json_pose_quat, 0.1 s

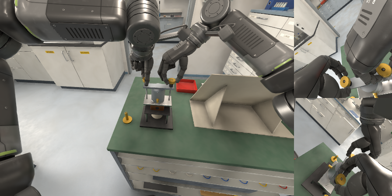R 491 52 235, 0 0 -100, -36 93 0, 25, tips 16 25 125, 24 65 125, 7 66 125, -10 42 56, -22 42 51. L 473 150 236, 0 0 -100, -90 -43 0, 25, tips 15 -25 124, 24 -65 125, 6 -65 125, -10 -43 56, -22 -42 51. Base. Head 18 37. Camera 118 27 463, 71 24 -66, 30 -95 -2
{"right": {"position": [0.491, 0.052, 0.235], "rotation": [0.001, 0.183, -0.983, 0.002], "gripper": 0.025, "thumb": [0.016, 0.025, 0.125], "index": [0.024, 0.065, 0.125], "middle": [0.007, 0.066, 0.125], "ring": [-0.010, 0.042, 0.056], "little": [-0.022, 0.042, 0.051]}, "left": {"position": [0.473, 0.150, 0.236], "rotation": [0.001, -0.845, 0.535, 0.003], "gripper": 0.025, "thumb": [0.015, -0.025, 0.124], "index": [0.024, -0.065, 0.125], "middle": [0.006, -0.065, 0.125], "ring": [-0.010, -0.043, 0.056], "little": [-0.022, -0.042, 0.051]}, "base": [0.000, 0.000, 0.000], "head": [0.308, 0.640]}

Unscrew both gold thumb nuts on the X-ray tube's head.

{"right": {"position": [0.491, 0.052, 0.236], "rotation": [-0.002, -0.061, -0.998, 0.001], "gripper": 0.031, "thumb": [0.016, 0.022, 0.125], "index": [0.024, 0.070, 0.125], "middle": [0.007, 0.071, 0.125], "ring": [-0.010, 0.043, 0.056]}, "left": {"position": [0.473, 0.149, 0.236], "rotation": [0.001, -0.690, 0.724, 0.003], "gripper": 0.031, "thumb": [0.014, -0.021, 0.124], "index": [0.024, -0.070, 0.125], "middle": [0.006, -0.070, 0.125]}}
